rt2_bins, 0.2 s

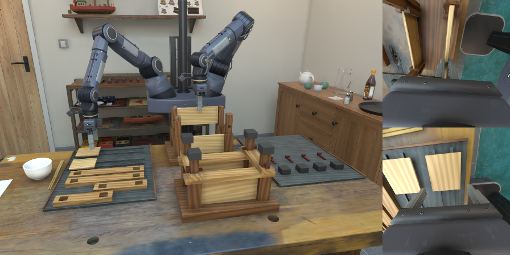R 429 -494 70, 0 0 -100, -100 0 0, 103. L 427 7 211, 0 0 -100, -100 0 0, 7. Base. Camera 1673 -254 562, -93 16 -34, 18 98 0

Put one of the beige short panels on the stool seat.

0 128 128 114 128 128 128 16 128 128 121 128 128 128 254 128 128 128
